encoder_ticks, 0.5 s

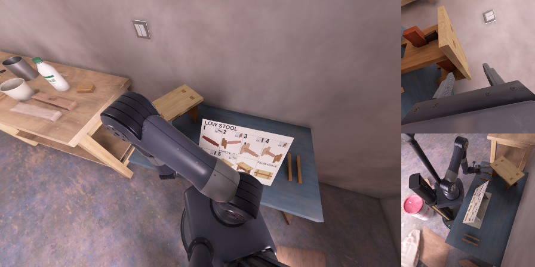R joints -51 61 118 -118 92 90, 457 172 222, 98 -21 4, -4 0 100, 70. Torso joints 573. Base. Camera 9 137 806, 53 -14 -83, -25 -97 0
1473,2743,3388,711,3091,3069,70,573,0,0,2048

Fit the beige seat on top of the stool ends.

1475,2746,3386,709,3091,3070,70,573,0,0,2048
